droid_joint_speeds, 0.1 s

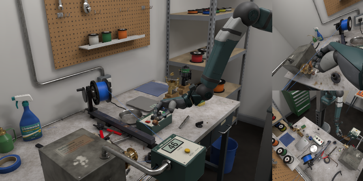R joints 38 62 99 -49 77, 623 -396 1053, 90 4 -42, 1 -100 -6, 6, tips 16 37 122, 21 58 124, 4 58 124. Torso joints 852. Base. Camera 1355 161 1546, -68 -63 -37, -67 74 -3

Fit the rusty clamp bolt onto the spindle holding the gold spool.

[0.00, -0.03, 0.02, 0.01, 0.00, 1.00, 0.000, 0.000, 0.000, 0.000, 0.000, 0.000, 0.000, 0.000, 0.000, -0.093, 0.000, 0.000, 0.00]
